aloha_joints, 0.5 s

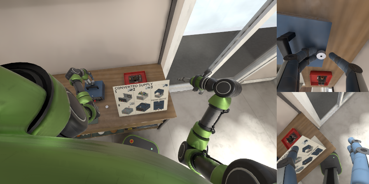R joints 4 5 131 45 -99 112, 522 -162 1239, 42 6 -91, -18 -97 -14, 126, tips 0 -75 146, 12 74 147, -12 74 147. L joints 52 17 71 33 -56 151, 476 593 970, 15 -20 -97, 88 47 4, 31, tips 0 24 145, 12 -24 146, -12 -24 146. Torso joints 838. Base. Camera 93 22 1824, 43 15 -89, 33 -94 0
[0.910, 0.295, 1.245, 0.568, -0.977, 2.629, 0.25, 0.000, 0.024, 0.145, 0.012, -0.024, 0.146, -0.012, -0.024, 0.146, 0.069, 0.087, 2.292, 0.785, -1.734, 1.962, 1.00, 0.000, -0.075, 0.146, 0.012, 0.074, 0.147, -0.012, 0.074, 0.147, 0.838, 0.000, 0.000, 0.000]

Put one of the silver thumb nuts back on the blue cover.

[0.910, 0.289, 1.255, 0.568, -0.983, 2.632, 0.28, 0.000, 0.025, 0.145, 0.012, -0.030, 0.148, -0.012, -0.024, 0.146, 0.068, 0.087, 2.292, 0.784, -1.734, 1.963, 1.00, 0.000, -0.075, 0.146, 0.012, 0.074, 0.147, -0.012, 0.074, 0.147, 0.838, 0.000, 0.000, 0.000]
